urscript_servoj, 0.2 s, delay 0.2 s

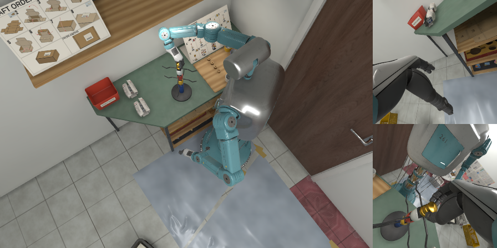R joints 89 7 -79 45 115 -109 -108, 474 -68 1168, 0 0 -100, -89 45 0, 26, tips 15 26 124, 24 67 125, 6 67 125. L joints -45 40 -5 108 -5 -22 44, 189 360 800, 0 0 -100, -100 0 0, 96, tips 15 12 123, 21 -106 124, 4 -106 125. Torso joints 456. Base. Camera -52 740 2586, 19 -31 -93, -89 -46 -3
servoj([1.5452, 0.1211, -1.3725, 0.7907, 2.0025, -1.9080, -1.8823]) # right
rq_move(186) # right
set_thumb([0.015, 0.026, 0.124]) # right
set_index([0.024, 0.067, 0.125]) # right
set_middle([0.006, 0.067, 0.125]) # right
servoj([-0.7934, 0.6904, -0.0910, 1.8814, -0.0834, -0.3855, 0.7722]) # left
rq_move(0) # left
set_thumb([0.015, 0.012, 0.123]) # left
set_index([0.021, -0.106, 0.124]) # left
set_middle([0.004, -0.106, 0.125]) # left
set_torso([0.456])
set_base([0.000, 0.000, 0.0000])

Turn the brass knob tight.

servoj([1.4741, 0.4344, -1.3224, 1.2790, 1.9748, -1.4324, -1.1309]) # right
rq_move(228) # right
set_thumb([0.016, 0.040, 0.120]) # right
set_index([0.023, 0.058, 0.123]) # right
set_middle([0.006, 0.058, 0.122]) # right
servoj([-0.7900, 0.6905, -0.0935, 1.8774, -0.0827, -0.3846, 0.7720]) # left
set_base([0.000, 0.000, -0.0002])
